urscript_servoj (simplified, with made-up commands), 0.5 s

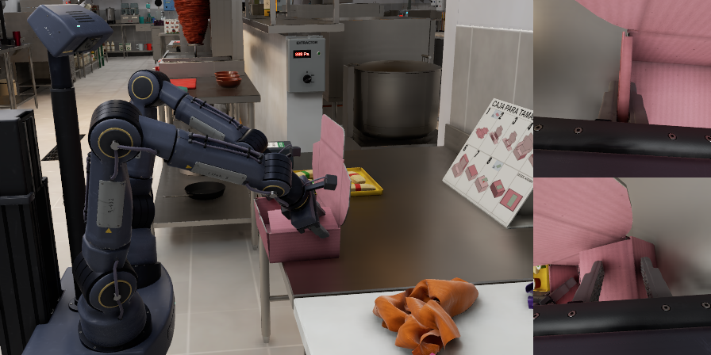R joints -26 12 -23 101 29 37 -9, 530 -121 888, 52 52 -68, 0 -79 -61, 46. L joints -47 20 -28 106 -35 36 42, 512 119 828, 53 2 -85, 3 -100 0, 9. Torso joints 278. Base. Camera 293 -1348 1366, 9 95 -28, 99 -10 -2
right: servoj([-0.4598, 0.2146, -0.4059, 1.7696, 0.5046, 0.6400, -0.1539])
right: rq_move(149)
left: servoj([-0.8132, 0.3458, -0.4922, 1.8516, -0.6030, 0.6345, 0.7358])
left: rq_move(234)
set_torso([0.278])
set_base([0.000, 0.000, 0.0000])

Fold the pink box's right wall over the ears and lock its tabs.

right: servoj([-0.8329, 0.3085, -0.6411, 1.7379, -0.0357, 0.6302, 0.2550])
left: servoj([-0.8008, 0.3506, -0.4870, 1.8635, -0.5979, 0.6136, 0.7194])
left: rq_move(255)
set_torso([0.276])
set_base([0.000, 0.000, -0.0004])
